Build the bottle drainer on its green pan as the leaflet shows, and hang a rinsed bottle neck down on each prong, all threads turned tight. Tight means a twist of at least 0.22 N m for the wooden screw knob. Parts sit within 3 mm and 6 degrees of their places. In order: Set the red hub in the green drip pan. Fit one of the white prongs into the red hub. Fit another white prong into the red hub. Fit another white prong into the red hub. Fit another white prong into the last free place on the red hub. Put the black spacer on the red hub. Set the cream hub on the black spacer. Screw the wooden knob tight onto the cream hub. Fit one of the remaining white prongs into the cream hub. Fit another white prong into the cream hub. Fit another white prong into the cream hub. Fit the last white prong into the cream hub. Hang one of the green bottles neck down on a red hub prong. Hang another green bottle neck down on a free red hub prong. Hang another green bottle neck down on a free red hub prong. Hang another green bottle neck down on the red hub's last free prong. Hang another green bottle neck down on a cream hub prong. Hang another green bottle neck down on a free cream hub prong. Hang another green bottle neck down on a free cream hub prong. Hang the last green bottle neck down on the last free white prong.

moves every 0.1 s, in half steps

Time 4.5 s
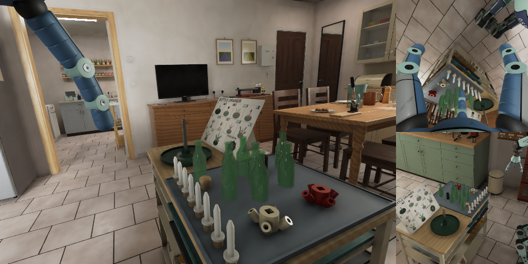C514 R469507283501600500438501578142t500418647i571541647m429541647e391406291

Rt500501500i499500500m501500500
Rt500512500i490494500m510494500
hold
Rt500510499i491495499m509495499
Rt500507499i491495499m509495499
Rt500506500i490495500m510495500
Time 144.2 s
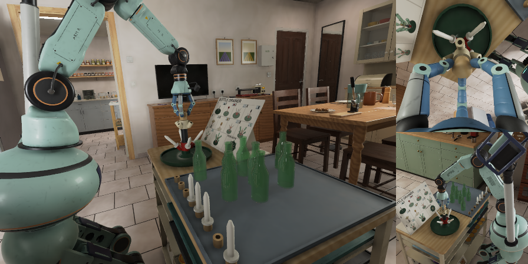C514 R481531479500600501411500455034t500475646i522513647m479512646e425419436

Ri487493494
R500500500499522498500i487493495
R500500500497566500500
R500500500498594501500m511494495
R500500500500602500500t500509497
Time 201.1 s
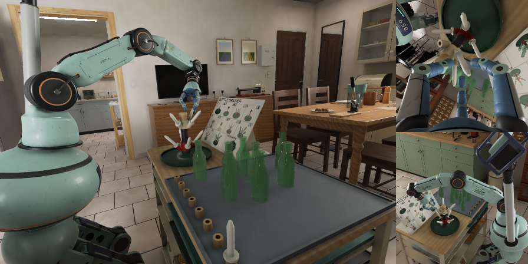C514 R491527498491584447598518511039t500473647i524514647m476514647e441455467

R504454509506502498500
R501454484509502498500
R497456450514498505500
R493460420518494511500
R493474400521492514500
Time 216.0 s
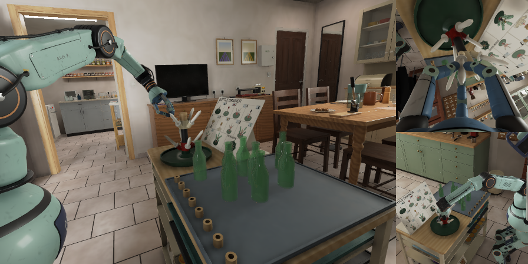C514 R465531488555578471583445509008t500487646i510506647m490505646e418461424

R506508495
R508508497
R506508498
R505508496
R505506496
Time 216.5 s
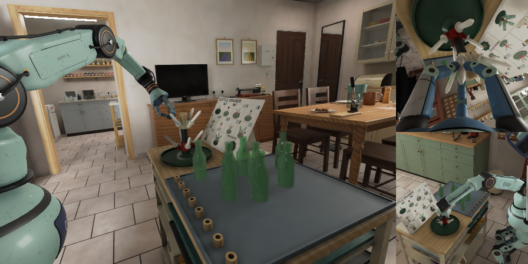C514 R466533488555578471583445509008t500487646i510506647m490505646e419460423

Rt500514493i485489490m515491491
R500500500t501516492i482487488m517490489
Rt501517491i481487487m518489488
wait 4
Rt501515492i483488488m516490489
Rt500507497i492494496m508495496
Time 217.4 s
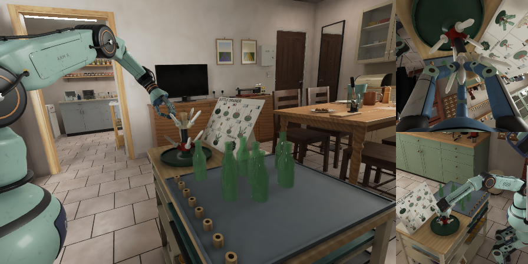C514 R466533488555578471583445509008t500487646i510506647m490505646e419461424

Rt500499500i501500500m499500500
Rt500497500i502501500m498501500
Rt500496500i504502500m496502500
Rt500488499i512507499m488507499
Rt500487500i513508499m488508500
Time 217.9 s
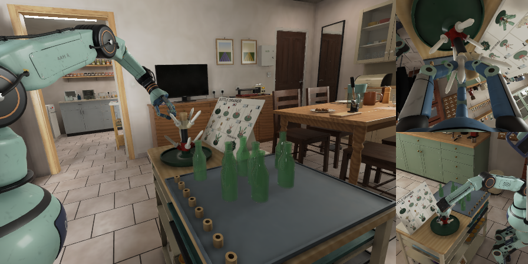C514 R467533488555578471583445509020t500480646i515508647m485508646e419461424

Rt500492500i509506500
Rm496503500
Rt500501500m499501500
hold
R492488503
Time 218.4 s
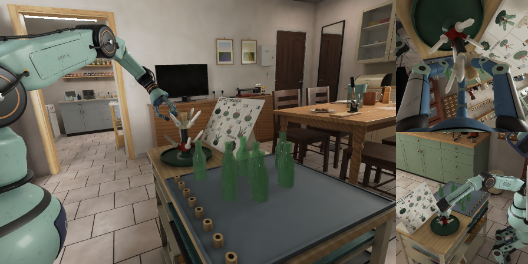C514 R466533488555578471583445509039t500473647i524514647m476514646e419461424

R483472510
R474464515
R471464514
R468468504496494498500
R458474491491488494500
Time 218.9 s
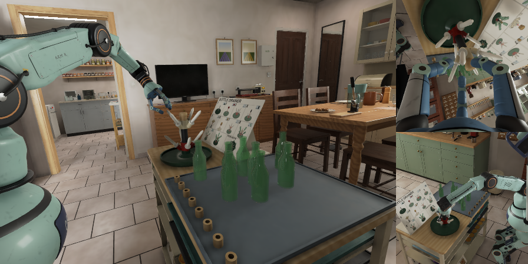C514 R458523490557577471582445513039t500473647i524514647m476514646e414459424

R452480473484482492500
R449484456478478491500
R460492443473478490500
R477504432470480490500
R496518428469484488500
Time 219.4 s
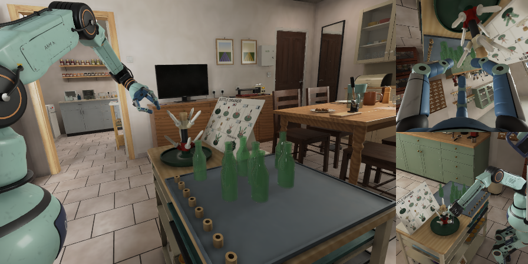C514 R449522475570564467571444542039t500473647i524514647m476514646e408446418

R510530427467486490500
R522540429467488490500
R532548429466490488500
R538554431464490489500
R542560433464490492500
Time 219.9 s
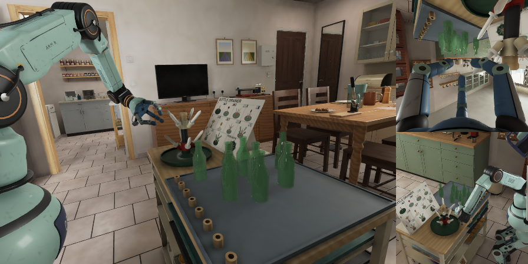C514 R457534455580544458560455566039t500473647i524514647m476514646e409447418

R545564434465492494500
R548568434467494492500
R552572433468494494500
R555570436470496497500
R556564438474498499500
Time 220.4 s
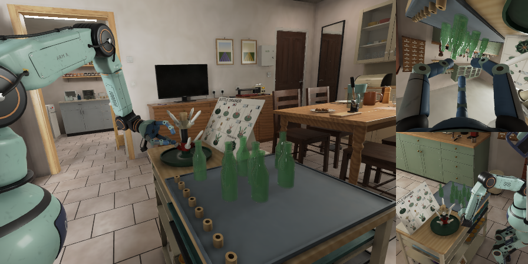C514 R471552437584526452554474580039t500473647i524514647m476514646e418460423

R556556441479502498500
R550540453486504498500
R539522468493502500500
R523510480
hold
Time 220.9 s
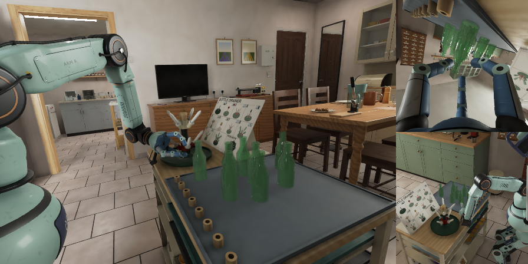C514 R482560427583521448555482581039t500473647i524514647m476514646e427468424

hold
hold
hold
R514504492t500491500i507504500m493504501
R528510484500502500500t500479500i517510500m482510501
R536512481t500478500i518510500m481511500
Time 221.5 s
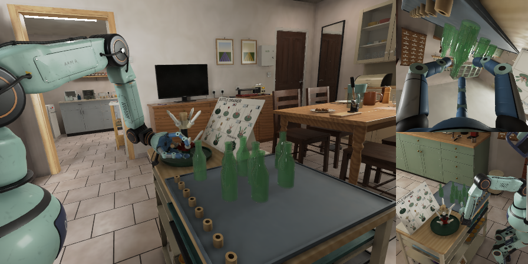C514 R485561426583521448556482581055t500464647i530518647m470517647e429468424

R536512481t500486500
R532510479
R530508480
R527506482
R524506485
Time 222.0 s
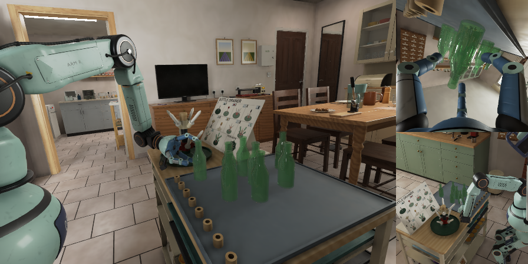C514 R494563420583521448556482581084t500450647i543525647m456525646e435470421

R520506487
R517504490
R511502494
hold
hold
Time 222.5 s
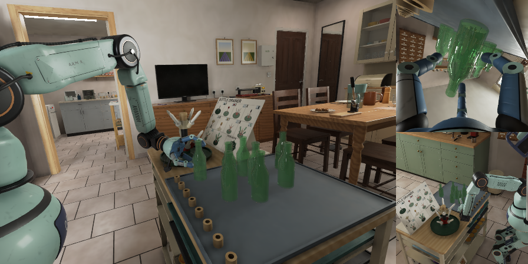C514 R497564418583521448556482581084t500450647i543525647m456525646e438470420

hold
Rt500505500i496498500m505497500
hold
Rt500505500i496498500
Rt500505500i496497500m504498500
Rt500505500i496497500m504498500
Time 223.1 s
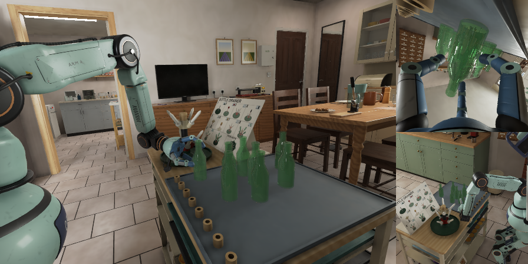C514 R497564418583521448556482581071t500457647i538522647m462522646e438470420

Rt500505500i495497500m504498500
Rt500505500i495498500m504498500
Rt500505500i495498500m504497500
Rt500506500i495497500m504497500
Rt500506500i499499500m504497500
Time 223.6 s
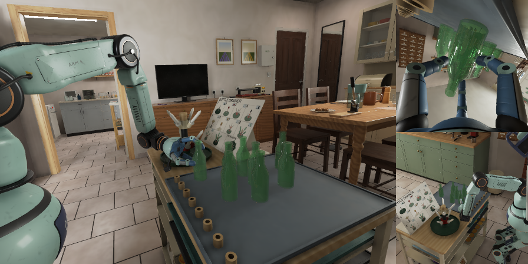C514 R497564418583521448556482581059t500464647i533520647m467519647e438470420

Rt500500499m504497500
Rm504497500
Rt500500499m504497499
Rm504497500
Rt500503500i496497499m503497499
Rt500508498i489493497m509494497
Rt500513496i483490494m515490494
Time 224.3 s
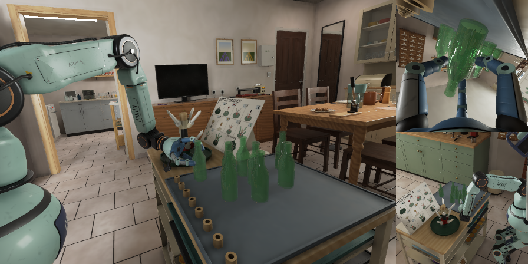C514 R497564418583521448556482581054t500463646i529518646m471517646e438470420

Rt500514496i484490494m516490494
R500490500i489490496
R500470500t500514496i492490497m514489494
R500462500496498501500i495491498m510488495
R500472500484492505500m507487496
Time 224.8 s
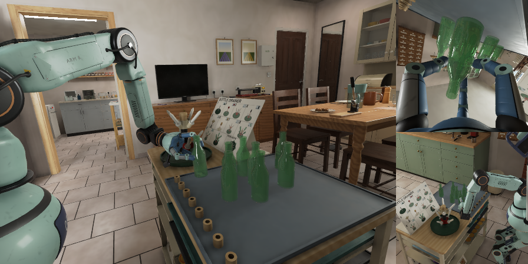C514 R497558418583520448555485582048t500463646i524517645m477518645e437466419

R500480503474488509500
R500484507468486511500t500514497i495491498m506486496
R499486508467484510500
R499488508467484510500
R499488508466486511500t500515496i497491498m506486496
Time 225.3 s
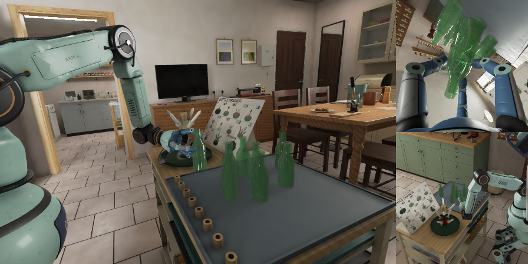C514 R497554420588514455542516589048t500462647i524516645m476516645e436464419

R497490510467486510500
R497490510466486508500
R497490510466486508500i499491498m506487496
R497490510466488508500
R497490510465488506500
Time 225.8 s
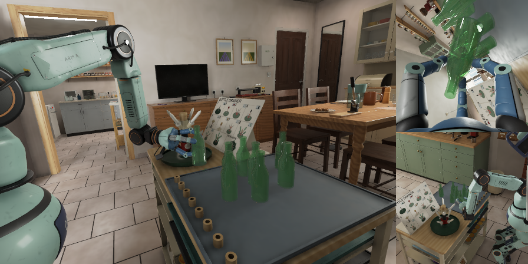C514 R497551423593509463529548583048t500462647i524516645m475515645e435464419

R496490508465488506500t500516495i499491498m505486496
R496490508465488506500
R497490510466488505500i500490498
R497490510466488505500
R496490508464488505500
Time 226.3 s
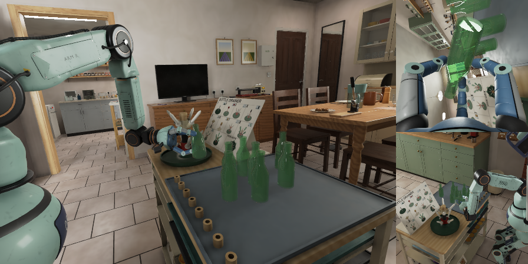C514 R496548426596504472516574565048t500461647i525515645m475515645e433463420

R496490508464490505500
R497490510465490504500
R497492510464490502500
R497492510464490502500i501490499m505488497
R496490508464490502500
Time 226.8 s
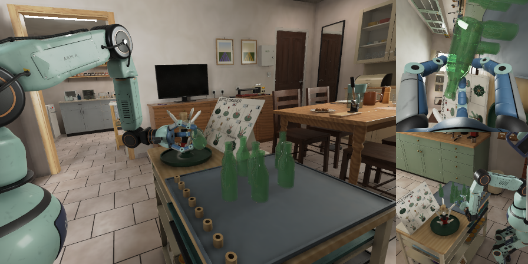C514 R495546429598499481508593537048t500461647i525515645m475515645e433463420

R494490509464490502500
R496490511463492500500
R497490510462492499500
R497490510463492498500
R497490510464492499500
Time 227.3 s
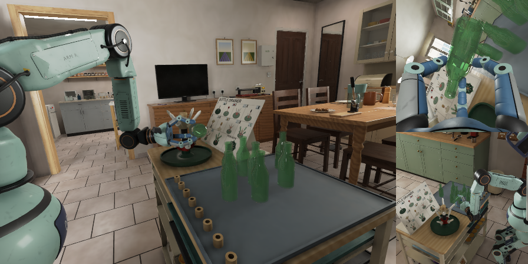C514 R494543432599494490507600502049t500461647i526515646m475515646e432462420

R497490512463492498500
R497492512465492496500
R497492512463494498500
R498492514462494496500
R498494514464494495500
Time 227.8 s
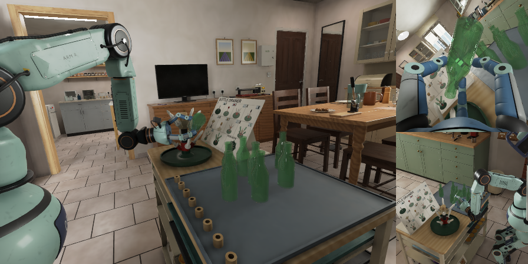C514 R493541436599489500510594468049t500461647i526515646m475515646e432462420

R498496511466494495500
R498498511468494494500
R497506512476496495500
R495516516489498498500
R494516515
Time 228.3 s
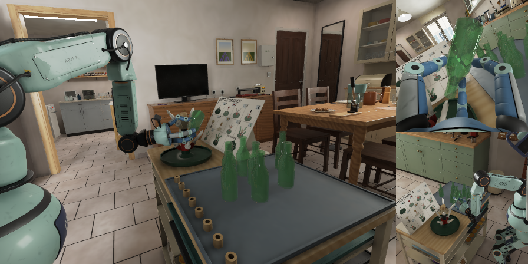C514 R492542440599487506514585449049t500461647i526515646m475515646e432465421

R496508508
R500500503500500500500
R502500499
hold
hold
hold
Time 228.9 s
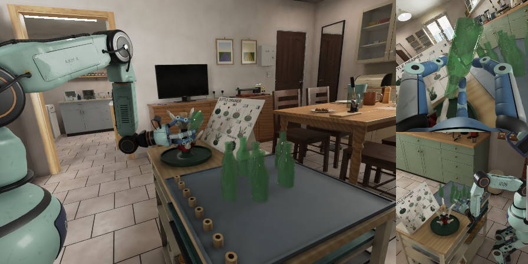C514 R492543440599487506514585449049t500461647i526515646m475515646e432466421

R499502506500502497500
R500504510501502494500
R500506510501502494500
R500506510501502494500
R500506510501502494500
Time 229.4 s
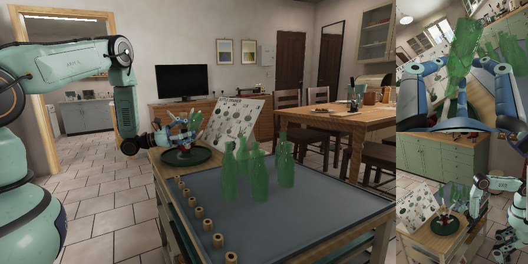C514 R492544442598483504517585450049t500461647i526515646m475515646e432470423

R499508508
R498508507500500497500
R498506507
R498506507
R498508507499500498500
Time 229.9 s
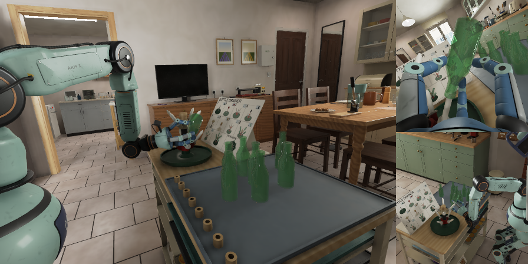C514 R492546444598481503518584450049t500461647i526515646m475515646e431474424

R498508507
R499504506
hold
hold
R494514512
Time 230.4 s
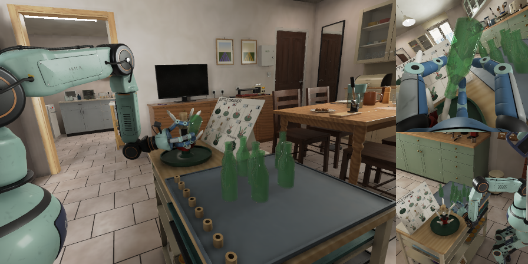C514 R491547445598480503519584449049t500461647i526515646m475515646e431475425

R491528524
R488536531
R488536531
R490530527500500500500
R493522520
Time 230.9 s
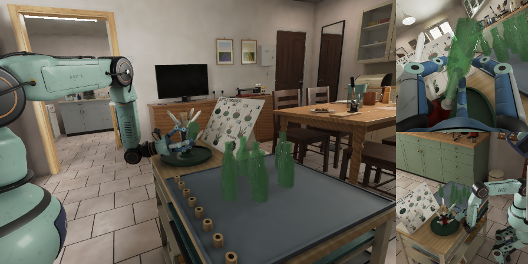C514 R488556453598480503519584449049t500461647i526515646m475515646e428485428

R495516514
R497514512
hold
hold
hold
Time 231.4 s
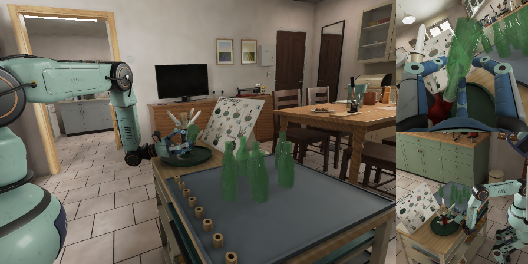C514 R488559456598480503519584449049t500461647i526514646m475514646e427488429

Rt500509498i499496499m503495498
Rt500501500i501500500m501500500
Rt500498500i502501500m498501500
Rt500496500i504502500m496501500
Rt500490499i513507500m486507500
Rt500487500i516509501m481510501
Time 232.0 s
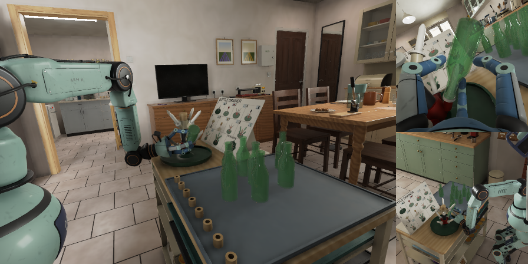C514 R488559456598480503519584449060t500456647i531517646m470517646e427488429

Rt500494500m486508501
hold
Ri502502500
hold
R489498496
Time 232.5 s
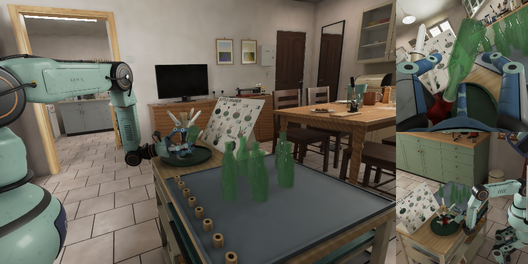C514 R487559456598480503519584449084t500449647i543525647m457525647e427488429

R472496489
R461492484
R458492484500498503500
R461492484497496510500
R468490487497492520500
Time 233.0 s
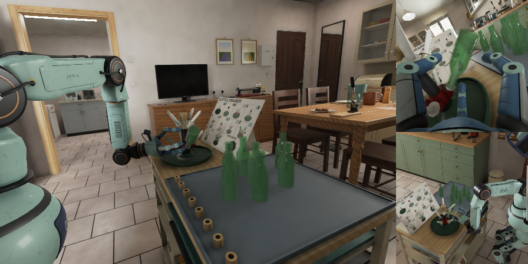C514 R477557452599485506516584449084t500449647i543525647m457525647e421483430

R477484482496492528500
R484478475496494535500
R495474466500496537500
R503468460505500536500
R509466458509504538500
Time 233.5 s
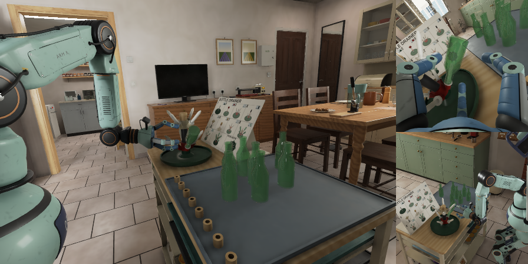C514 R475551443598518511490586450084t500449647i543525647m457525647e419458422

R512468459510506537500
R514470459514508535500
R517468460518510534500
R520470460518512531500
R521470462518514531500
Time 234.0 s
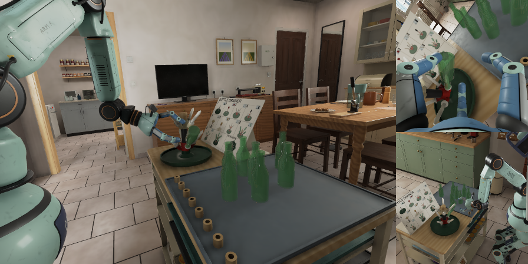C514 R479543432588546509459585466084t500449647i543525647m457525647e423433403

R522472463520514530500
R524472462522514529500
R526474461522516526500
R528474461524516525500
R530476460524518525500
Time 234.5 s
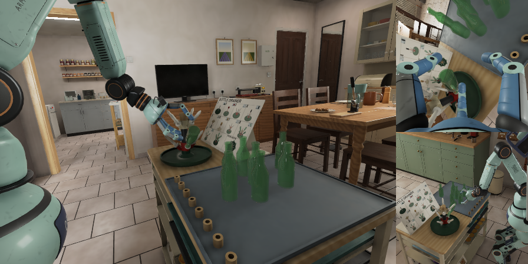C514 R486537421575565510435576491084t500449647i543525647m457525647e425419382

R530476457524518525500
R532480456525518524500
R534482455524520522500
R536484455524520522500
R536486455524520522500
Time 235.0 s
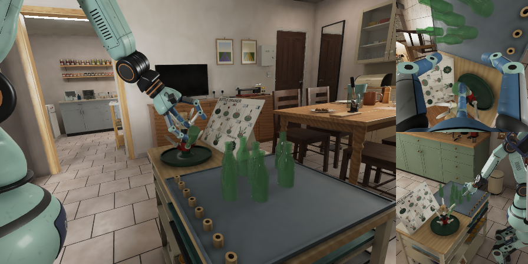C514 R495532409561577515421558521084t500449647i543525647m457525647e424412365

R537488452524520522500
R537492452523520520500
R538494451523520520500
R538498451524520522500
R538502451524520522500
